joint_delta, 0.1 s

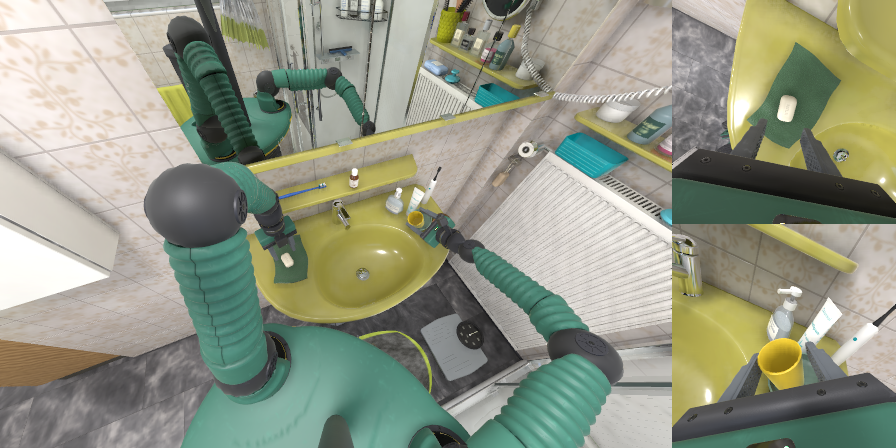R joints 37 87 65 81 -20 7 -102, 725 -28 80, 60 66 -45, 77 -34 53, 67. L joints 14 17 -15 127 8 36 25, 359 351 114, 0 0 -100, 86 -51 0, 54. Torso joints 688. Camera 100 31 795, 53 25 -81, 43 -91 0

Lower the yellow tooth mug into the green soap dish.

R500500500500500500500506
